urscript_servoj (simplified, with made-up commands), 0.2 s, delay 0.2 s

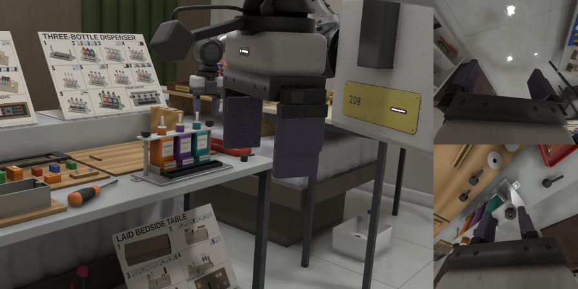R joints 55 123 -79 118 98 -64 89, 190 -624 158, 0 0 -100, -100 8 0, 44. L joints 107 60 -95 102 100 -97 42, 506 347 295, 0 0 -100, 0 -100 0, 94. Torso joints 302. Base. Camera 719 740 400, -37 -90 -23, -93 38 4
right: servoj([0.9519, 2.1455, -1.3814, 2.0517, 1.7167, -1.1213, 1.5505])
right: rq_move(135)
left: servoj([1.8684, 1.0410, -1.6664, 1.7773, 1.7510, -1.6970, 0.7411])
left: rq_move(0)
set_torso([0.302])
set_base([0.000, 0.000, 0.0000])

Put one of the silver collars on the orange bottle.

right: servoj([1.0077, 2.0542, -1.3820, 1.8672, 1.7330, -1.1992, 0.5235])
left: servoj([1.8658, 1.0414, -1.6675, 1.7785, 1.7491, -1.6941, 0.7413])
set_torso([0.304])
set_base([0.000, 0.000, -0.0001])
